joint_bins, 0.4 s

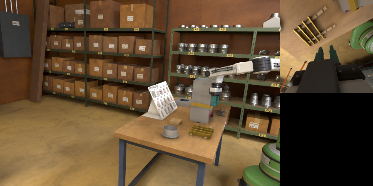R joints 0 92 106 98 -87 -79 -11, 647 -323 210, 5 8 -100, -100 -6 -6, 23. Torso joints 465. Base. Camera 1964 495 604, -59 -78 -22, -80 60 4

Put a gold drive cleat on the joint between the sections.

109 95 141 116 166 172 97 63 130 128 128 128
